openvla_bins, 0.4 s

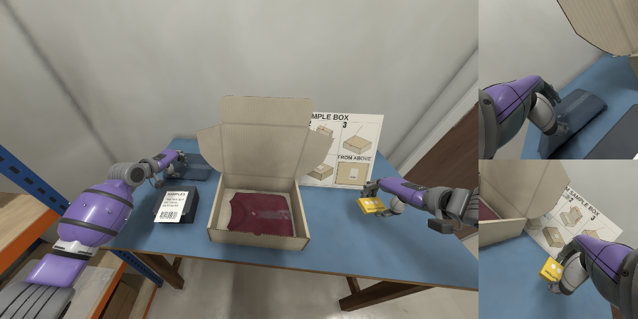R 397 132 477, -3 63 77, -18 -77 62, 39, tips 15 18 124, 21 73 125, 4 72 126, -12 71 122. L -240 32 654, 13 41 90, -28 89 -36, 46, tips 15 -16 125, 21 -77 126, 4 -77 125, -12 -78 122. Base. Head -6 41. Camera 532, 0 -76 -66

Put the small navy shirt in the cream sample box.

128 128 128 128 128 128 65 127 128 129 128 128 128 128 128 128 128 128 128 127 149 149 128 128 128 124 128 128 128 128 128 128 128 128 128 128 128 128 128 128 128 128 128
